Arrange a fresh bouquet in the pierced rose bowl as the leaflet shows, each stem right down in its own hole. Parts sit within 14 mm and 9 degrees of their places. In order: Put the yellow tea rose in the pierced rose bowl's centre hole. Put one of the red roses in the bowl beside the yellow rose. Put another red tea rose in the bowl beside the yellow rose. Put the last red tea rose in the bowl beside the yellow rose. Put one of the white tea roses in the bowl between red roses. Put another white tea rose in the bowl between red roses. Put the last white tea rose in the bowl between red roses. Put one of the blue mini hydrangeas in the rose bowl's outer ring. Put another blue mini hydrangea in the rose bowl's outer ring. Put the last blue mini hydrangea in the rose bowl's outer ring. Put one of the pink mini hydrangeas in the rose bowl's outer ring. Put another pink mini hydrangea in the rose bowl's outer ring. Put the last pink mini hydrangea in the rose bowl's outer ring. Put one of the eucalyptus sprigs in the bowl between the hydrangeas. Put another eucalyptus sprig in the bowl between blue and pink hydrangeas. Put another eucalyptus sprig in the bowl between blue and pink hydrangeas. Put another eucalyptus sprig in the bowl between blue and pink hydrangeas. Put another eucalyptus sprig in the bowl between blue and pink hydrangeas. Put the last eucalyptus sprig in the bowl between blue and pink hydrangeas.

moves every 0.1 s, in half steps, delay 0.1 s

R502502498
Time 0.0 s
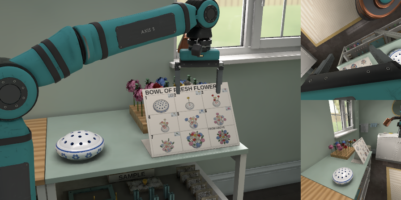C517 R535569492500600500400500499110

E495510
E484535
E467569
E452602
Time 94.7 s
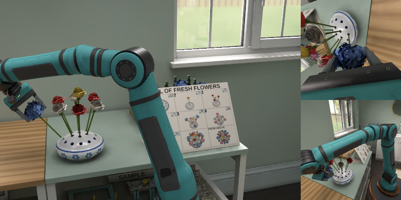C517 R381614571546583533426556462076

R530542506
R532544507
R530538506
R523530503
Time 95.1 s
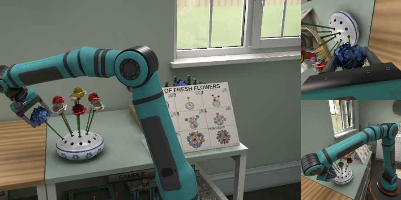C517 R387621572546583533426556462076

R515520501
R509514500
hold
hold
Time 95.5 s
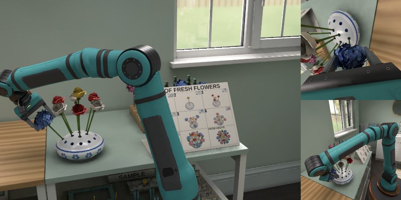C517 R389624573546583533426556462076

hold
R502500496500500500512
hold
hold
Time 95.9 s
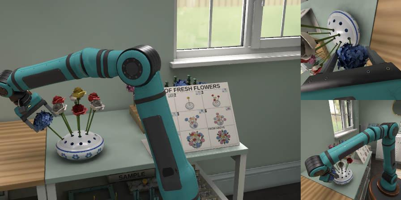C517 R389624573546583533426556462088

R501500498
R499498497
R491486495
R481470493
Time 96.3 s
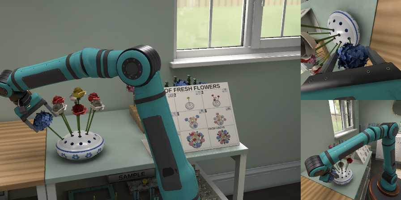C517 R389624573546583533426556462088

R466450487
R458434485
R463420488499500502500
R481414497498498504500
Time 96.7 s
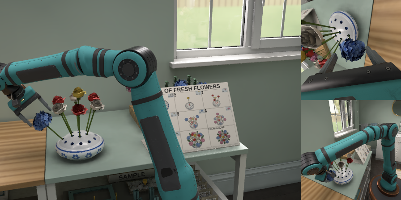C517 R382613571545583533426555462088

R512410513497496505500
R540410527495492509500
R565414543494492511500
R582422555495490513500
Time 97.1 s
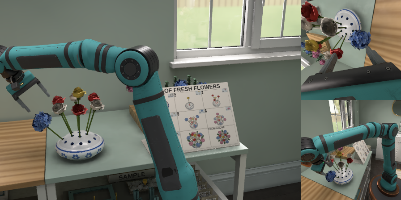C517 R386598575540586532425551458088

R590434564495490513500
R597444569495490513500
R602456572494490510500
R604468575494490510500
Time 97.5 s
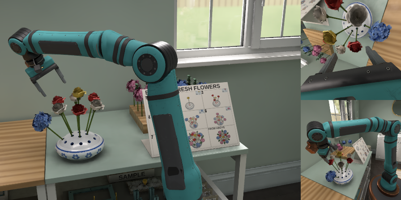C517 R402588587532590530424543452088

R606480576495490508500
R606490579496490509500
R608498580496490509500
R608504580496490509500
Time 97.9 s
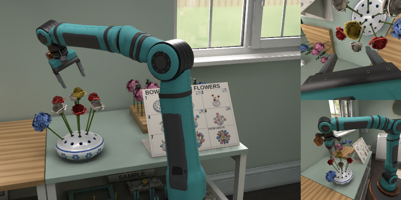C517 R418585599526592529425538447088

R608508580496490509500
R606510578497490508500
R606510578497490508500
R605510580497492508500
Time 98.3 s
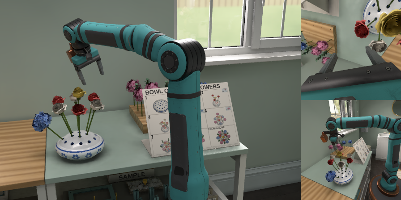C517 R436587613519594527426532441088

R607510581497492507500
R607510581496492507500
R608510580498490509500
R608510580496490510500
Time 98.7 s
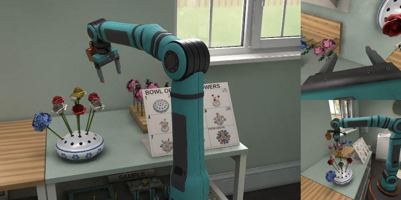C517 R456589629513596525428526436088

R608510580498490509500
R607510582496490507500
R606512580496492507500
R606510580496492507500
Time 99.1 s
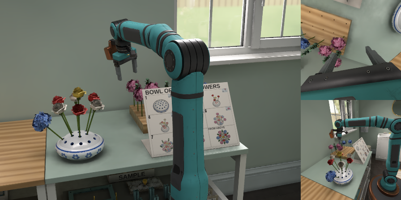C517 R472590641507597523430521431088

R608512579496492507500
R607512580496490507500
R607512580496490507500
R606510579497490508500
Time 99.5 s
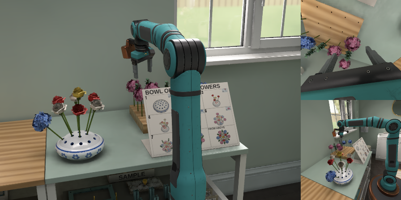C517 R492592657500598520434515427088

R606510579497490508500
R607510579497492508500
R607512579495492507500
R606514581495492507500
